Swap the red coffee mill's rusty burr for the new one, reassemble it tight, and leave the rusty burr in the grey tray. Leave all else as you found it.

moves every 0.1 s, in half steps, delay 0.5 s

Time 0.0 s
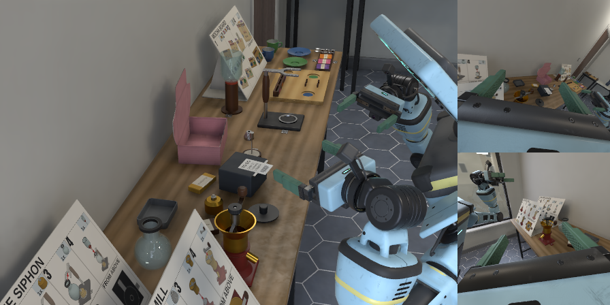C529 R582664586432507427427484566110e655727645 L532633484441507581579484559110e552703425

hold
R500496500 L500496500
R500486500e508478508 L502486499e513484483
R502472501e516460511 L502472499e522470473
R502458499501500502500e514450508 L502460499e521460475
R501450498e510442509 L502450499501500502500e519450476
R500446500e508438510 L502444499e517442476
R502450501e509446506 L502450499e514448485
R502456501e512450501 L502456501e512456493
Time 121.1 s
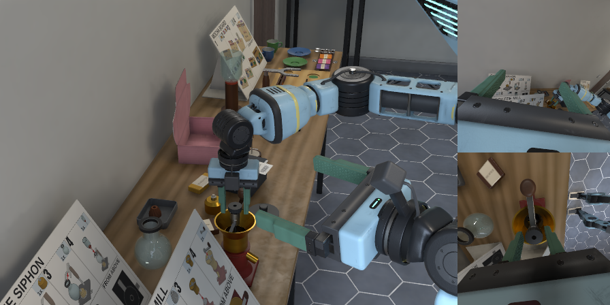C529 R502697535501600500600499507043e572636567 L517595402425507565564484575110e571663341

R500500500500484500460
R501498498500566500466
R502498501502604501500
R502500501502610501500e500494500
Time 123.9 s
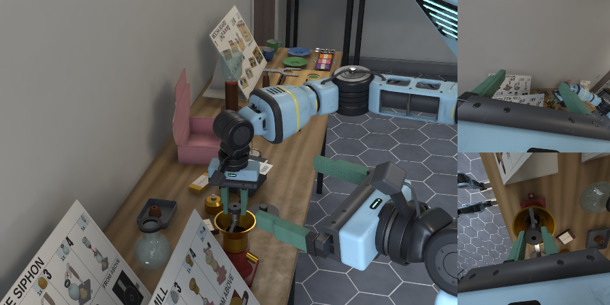C529 R502698535500600500408500540030e572636567 L517595402425507565564484575110e571663341

R501500504500454500513
R501500504500408500500
R501500504501390498500
R500500500501388498500e499496498
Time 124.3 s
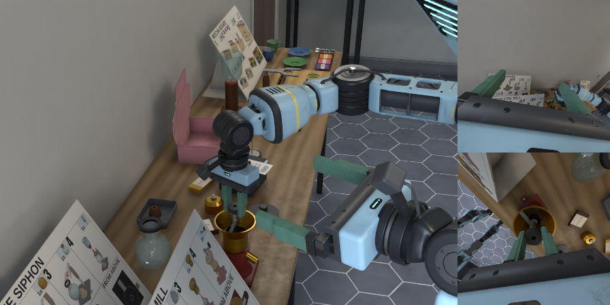C529 R502698535500600500423500564030e572635567 L517595402425507565564484575110e571663341

R499500498498390499500
R501498498498392499500
R502500501500392500500
R500500500500390500500e501496498
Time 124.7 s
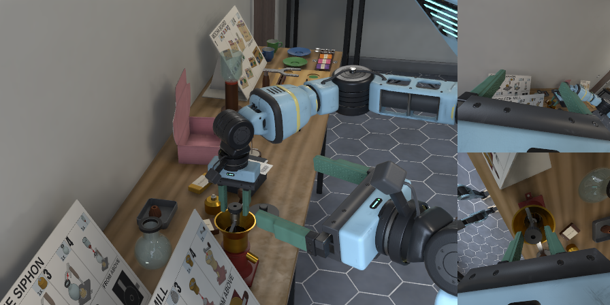C529 R502698535500600500403500524043e572636567 L517595402425507565564484575110e571663341

R500500500498390499500
R498498499498390499500
R499502502501390498500
R500500500500390500500e498496499
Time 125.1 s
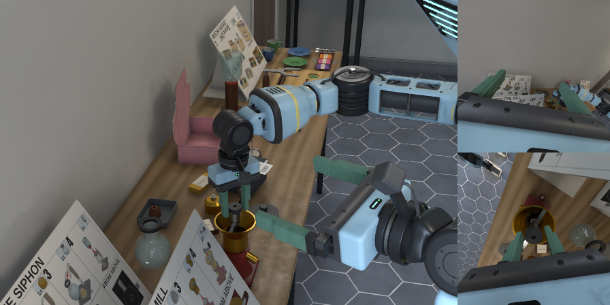C529 R502697535500600501423500436043e572636567 L517595402425507565564484575110e571663341

R500500500498392499500
R500500500498392499500
R500500500498390499500e500498500
R500500500500390500500
